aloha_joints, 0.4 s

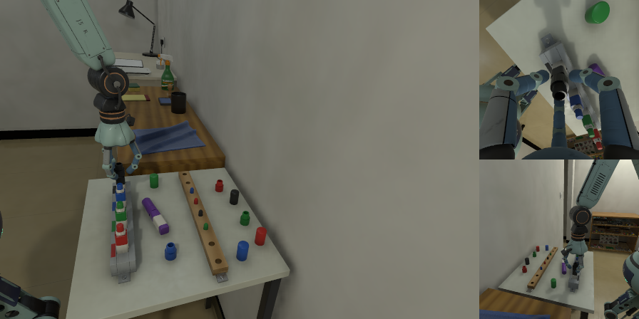R joints -19 20 130 -6 23 81, 337 122 100, 1 1 -100, 54 -84 0, 34, tips 0 -25 147, 22 13 146, -22 13 147. Torso joints 289. Base. Camera 375 -611 519, 36 81 -46, 93 -35 11
[-0.331, 0.352, 2.264, -0.096, 0.399, 1.415, 0.24, 0.000, -0.025, 0.147, 0.022, 0.013, 0.146, -0.022, 0.013, 0.147, 0.289, 0.000, 0.000, 0.000]

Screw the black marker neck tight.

[-0.335, 0.351, 2.266, -0.112, 0.396, 0.537, 0.25, 0.000, -0.026, 0.147, 0.022, 0.012, 0.146, -0.021, 0.013, 0.147, 0.289, 0.000, 0.000, 0.000]
